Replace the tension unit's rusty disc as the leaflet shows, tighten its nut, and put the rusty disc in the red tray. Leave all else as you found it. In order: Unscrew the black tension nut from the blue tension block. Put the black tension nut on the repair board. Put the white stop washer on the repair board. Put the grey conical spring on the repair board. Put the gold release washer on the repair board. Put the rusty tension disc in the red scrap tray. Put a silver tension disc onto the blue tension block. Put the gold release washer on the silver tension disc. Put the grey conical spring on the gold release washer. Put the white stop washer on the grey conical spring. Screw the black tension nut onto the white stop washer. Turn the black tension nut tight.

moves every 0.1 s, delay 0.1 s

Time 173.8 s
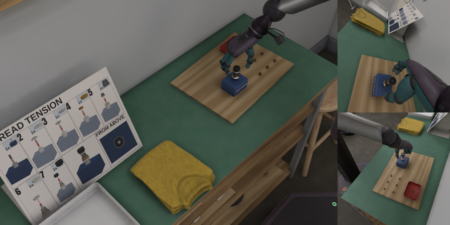C550 R562771532500600500406500467065t516507624i524588625m507586625r490540561l478540555e661672534

R501496499r500500502l501499504
R501491499i500499500r500500502
R500487499r500500502
R500487499r500500502
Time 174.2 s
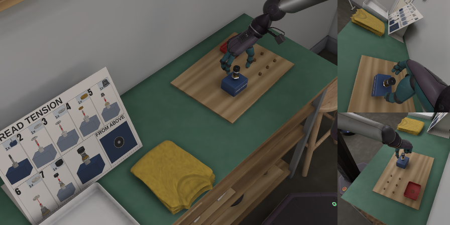C550 R562769532500600500406500467063t515508624i524586626m506586625r490540564l479539559e662671534

R502482498r500500502
R505471495
R511461490
R516457484
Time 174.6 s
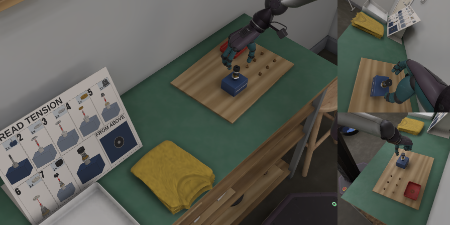C550 R563762531500600500406500467063t515508624i524586626m506586625r490540566l479539560e663667533

R522459481
R525463478e528472482
R525469477e530482484
R523475478e529488486
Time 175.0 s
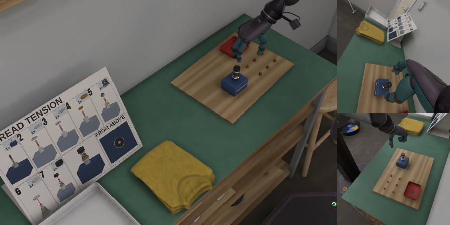C550 R570749525500600500406500467063t515508624i524586626m506586625r490540566l479539560e671657527

R518482483e522492489
Re512495493
hold
hold
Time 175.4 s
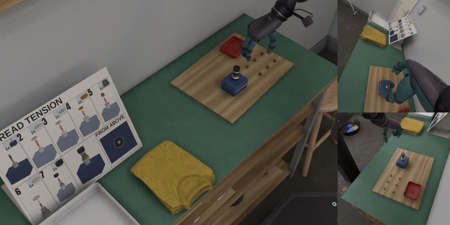C550 R575743520500600500406500467063t515508624i524586626m506586625r490540566l479539560e679653523

hold
hold
hold
hold
